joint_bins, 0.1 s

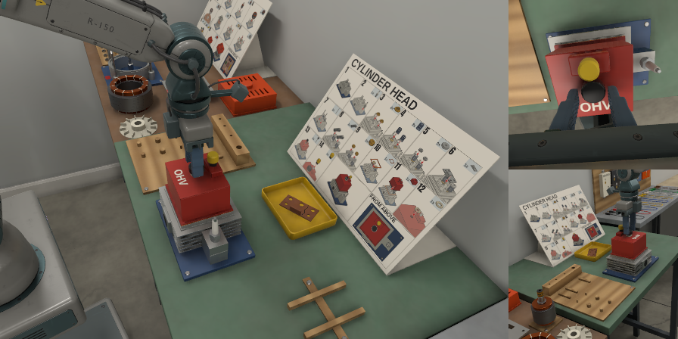R joints 8 4 -7 114 1 62 -2, 440 -98 974, 0 0 -100, -23 -97 0, 36. Torso joints 401. Base. Camera 188 -606 1454, 46 59 -66, 81 -58 5

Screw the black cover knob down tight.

130 128 129 128 129 128 86 84 128 128 128 128
